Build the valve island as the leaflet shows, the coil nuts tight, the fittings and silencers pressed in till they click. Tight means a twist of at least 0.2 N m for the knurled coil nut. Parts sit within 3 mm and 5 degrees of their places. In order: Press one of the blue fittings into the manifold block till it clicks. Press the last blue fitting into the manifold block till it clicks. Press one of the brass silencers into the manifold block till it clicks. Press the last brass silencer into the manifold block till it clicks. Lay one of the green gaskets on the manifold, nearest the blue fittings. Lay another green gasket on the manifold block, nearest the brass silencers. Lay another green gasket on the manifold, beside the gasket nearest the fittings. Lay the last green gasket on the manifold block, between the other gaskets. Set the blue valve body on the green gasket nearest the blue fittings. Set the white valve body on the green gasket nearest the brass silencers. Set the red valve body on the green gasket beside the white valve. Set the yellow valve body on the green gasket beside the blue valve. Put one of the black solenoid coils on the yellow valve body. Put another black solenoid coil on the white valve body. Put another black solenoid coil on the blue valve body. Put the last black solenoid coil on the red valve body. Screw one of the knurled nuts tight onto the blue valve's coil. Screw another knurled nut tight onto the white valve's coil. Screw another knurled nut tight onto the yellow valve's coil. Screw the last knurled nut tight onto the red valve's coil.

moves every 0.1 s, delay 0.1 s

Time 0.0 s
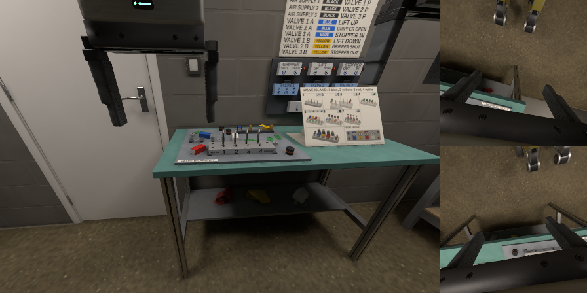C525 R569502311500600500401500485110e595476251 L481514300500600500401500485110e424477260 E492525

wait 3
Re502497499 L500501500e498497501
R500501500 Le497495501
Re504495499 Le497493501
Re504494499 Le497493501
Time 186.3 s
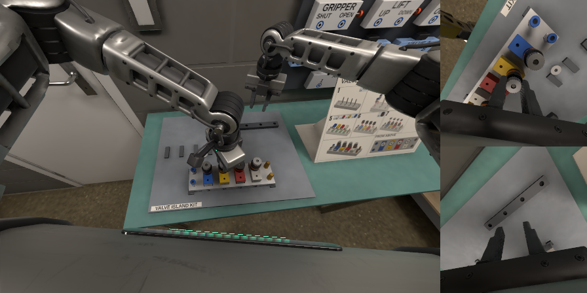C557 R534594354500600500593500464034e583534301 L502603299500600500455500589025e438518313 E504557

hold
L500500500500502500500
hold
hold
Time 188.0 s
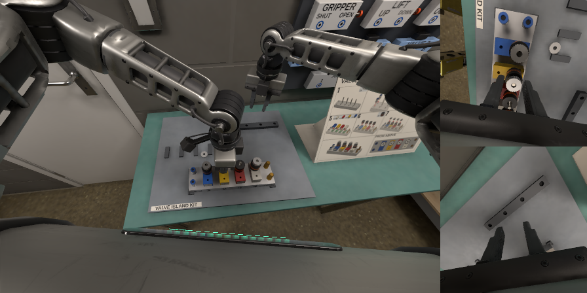C557 R534594354500600500593500464034e583534301 L502601300500600500499500600034e437516313 E504557

L499490501500494500500
L497495503500485500500
L495498506500472500500
L492500509500460500507
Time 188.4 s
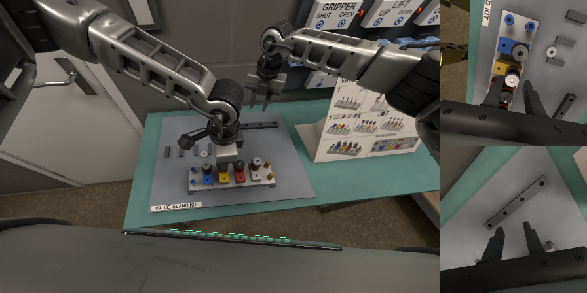C557 R534594354500600500593500464034e583534301 L501598301500600500475500597034e436513312 E504557

L491501511500452500500
L490501511500449500500e490498498
L490500512500448500500e489497498
L490499512500448500500e490496497
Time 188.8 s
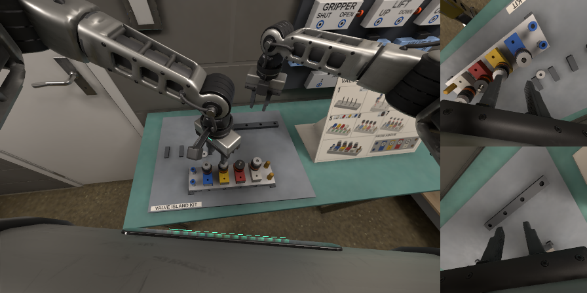C557 R534594354500600500593500464034e583534301 L497598306500600500415500553041e431513311 E504557

L490500511500448500500
L490500511500448500500
L490500511500448500500
L490503511500448500500
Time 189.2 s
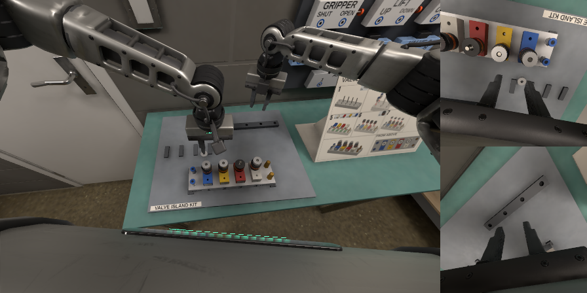C557 R534593354500600500593500464034e583534301 L492597311500600500403500477041e427512310 E504557

L490506512500448500500e494502499
L490512512500448500500e494502499
L490518511500448500500e495507500
L490521510500450500500e497513501
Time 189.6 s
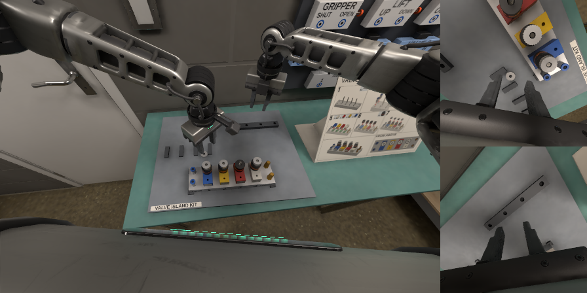C557 R534594354500600500593500464034e583534301 L488602316500600500448499415041e424514310 E504557

L491522511500452500500e496512501
L492522509500460500500
L495520506501473500500
L498515503501485500500
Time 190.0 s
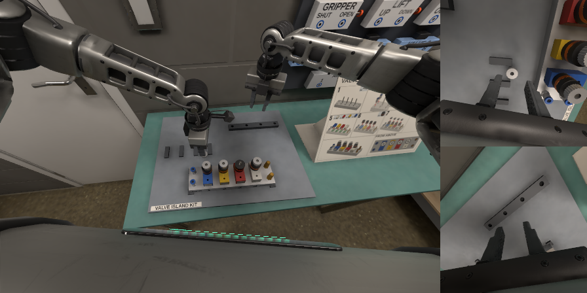C557 R534594354500600500593500464034e583534301 L484612320500600500504500400041e423520310 E504557

L499509500
L500503500
L500501500
hold
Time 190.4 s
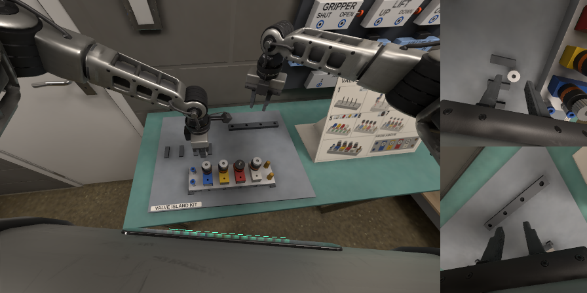C557 R534594354500600500593500464034e583534301 L484614320500600500509500400041e423522310 E504557

hold
L500501500
L500504500
L500510500
L500514500
L500516500
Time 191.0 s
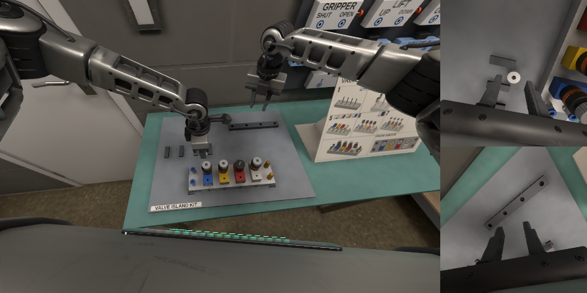C557 R534594354500600500593500464034e583534301 L484617320500600500508500400041e424523311 E504557

L500516499
L500511500
L500506500
hold
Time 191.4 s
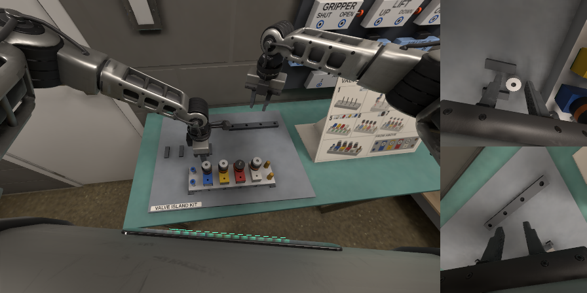C557 R534594354500600500593500464034e583534301 L484623320500600500508500400041e425527311 E504557

hold
L500500500500500500460
hold
hold
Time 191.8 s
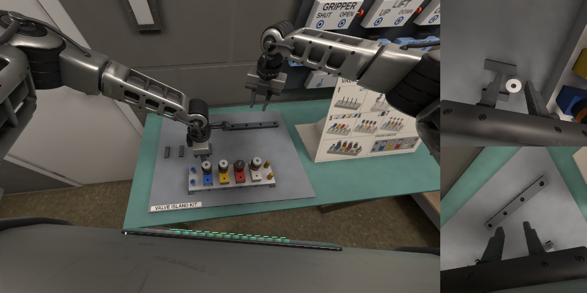C557 R534594354500600500593500464034e583534301 L484623320500600500508500400036e425528311 E504557

hold
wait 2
L500493500
L501483500500499500500
L503466499500493500500
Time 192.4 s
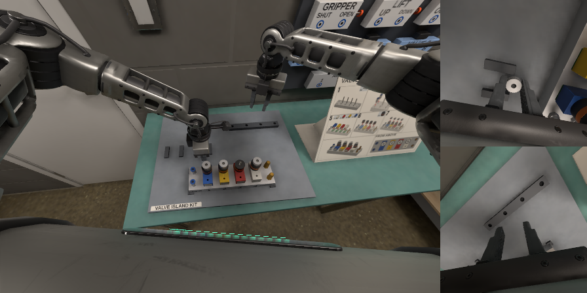C557 R534594354500600500593500464034e583534301 L484621320500600500509500400025e425526311 E504557

L505452496500486500500e493470496
L511448493500473500500e501469497
L517455490499461500500e507473498
L520472488499453500500e514482501
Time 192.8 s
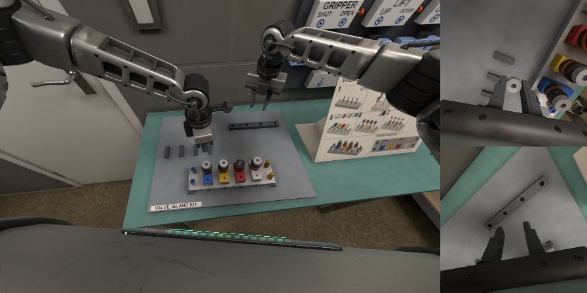C557 R534594354500600500593500464034e583534301 L488601318500600500539500408025e424513310 E504557

L521488486500450500500e519492503
L522496487500449500500e522496504
L522500487500448500500e523495503
L522501487500448500500
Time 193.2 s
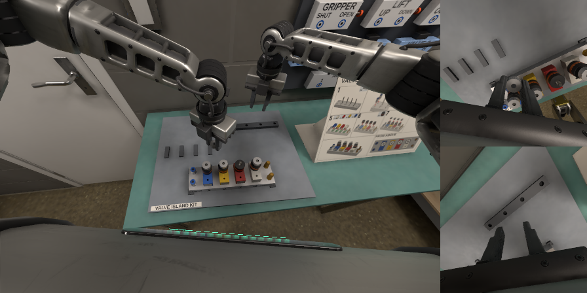C557 R534594354500600500593500464034e583534301 L497596312500600500591500459025e433510311 E504557

L521501487500448500500
L521501487500448499500
L521501487500449499500
L521501487500450500500
